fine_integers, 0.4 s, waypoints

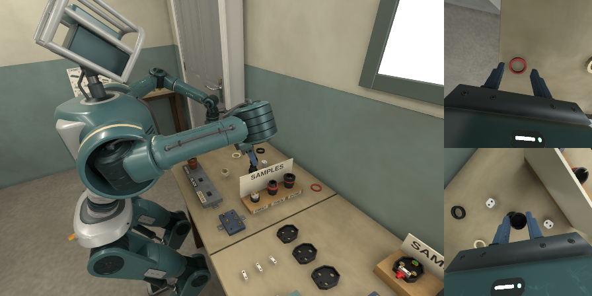R 493 -77 89, 31 -16 -94, -46 -89 0, 33. L 463 265 33, 0 0 -100, -5 -100 0, 54. Base. Camera 103 -684 598, 33 79 -53, 90 -43 -8
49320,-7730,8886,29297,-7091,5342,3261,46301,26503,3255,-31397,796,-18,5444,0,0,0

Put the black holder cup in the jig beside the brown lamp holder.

35583,-2816,8385,30829,-789,5467,2182,46291,26501,3265,-31395,799,-26,5444,-20,2,-1
